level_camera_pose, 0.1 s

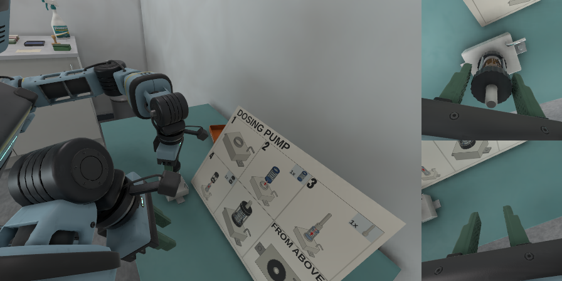R -52 352 182, 44 88 17, 35 1 -94, 34. L -78 432 416, 1 100 1, -9 1 -100, 57. Base. Camera 515, 5 60 80, 100 -9 0
R487588295544588517535501406034 L481608354501600501491501400057 B500500500

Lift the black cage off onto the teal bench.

L481608354500600502445502416057
